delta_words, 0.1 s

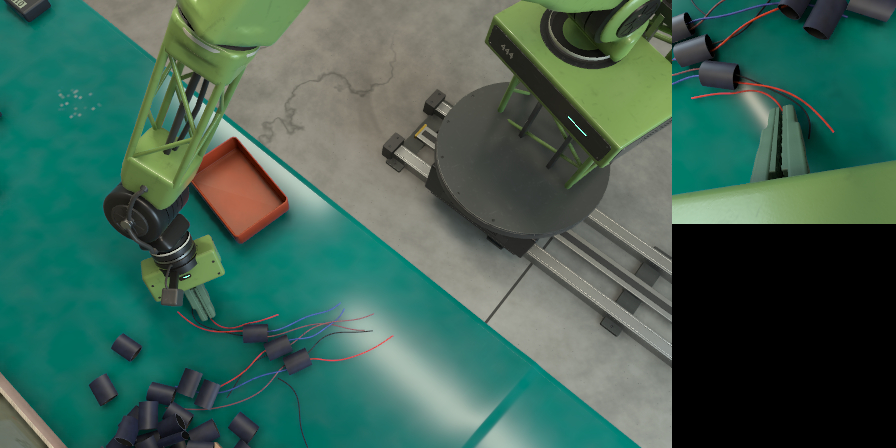R -215 905 190, 22 84 -50, -92 -1 -40, 2. Base. Camera 1657, -1 93 37, 100 1 0

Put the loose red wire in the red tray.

R up 25 away 7 tipaway 0 open 4 B500500500
